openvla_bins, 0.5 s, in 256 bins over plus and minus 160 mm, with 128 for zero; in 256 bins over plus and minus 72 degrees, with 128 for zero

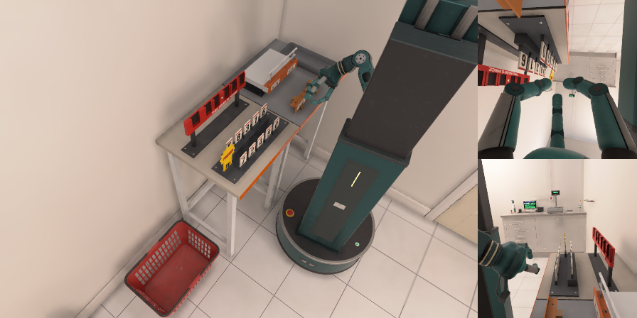R 296 -252 1338, -67 74 7, 46 48 -74, 24, tips 0 -20 152, 17 10 152, -17 10 152. Base. Camera 1086, 3 -59 -81

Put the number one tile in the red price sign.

127 136 138 128 128 128 42 128 128 128 128 128 128 128 128 128 128 128 128
